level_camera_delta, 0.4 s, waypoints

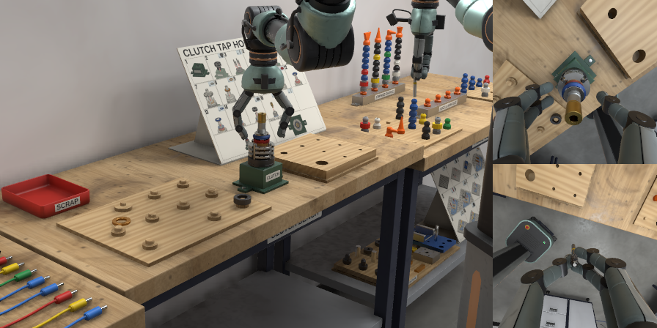R 398 333 1615, 0 100 1, 37 -1 93, 0, tips 0 -8 145, 12 7 147, -12 0 145. L 39 442 1499, 1 100 -1, 100 0 7, 64, tips 0 42 146, 12 -40 146, -12 -40 146. Base. Camera 567, 0 33 94, 100 -1 0

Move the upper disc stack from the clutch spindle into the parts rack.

R500500501t500507497i500489495m500498499 L500535501501500500501t500500500i500500500m500500500 B500500500
